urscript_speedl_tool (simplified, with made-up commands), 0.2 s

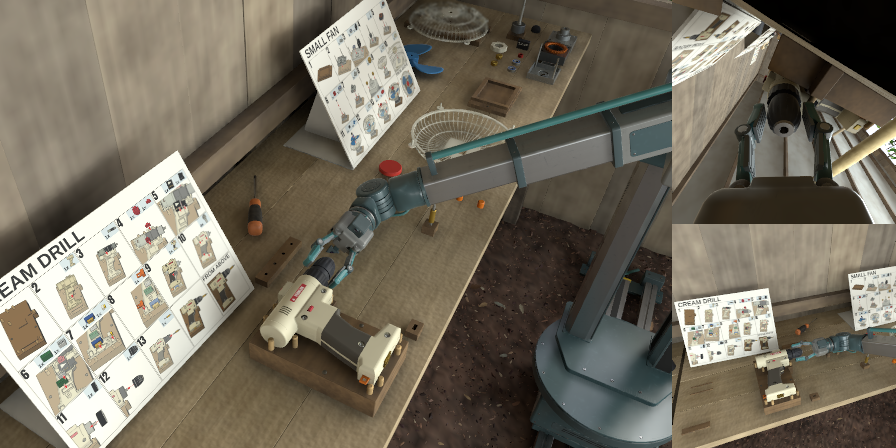R 19 847 807, -47 0 -88, 77 49 -41, 48. Base. Camera 920, 3 67 74, 100 -5 0

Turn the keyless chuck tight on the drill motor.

speedl(in_tool([0.000, 0.000, 0.000, -0.01, 0.00, -2.08]), a=5)
rq_move(128)
set_base([0.000, 0.000, 0.00])
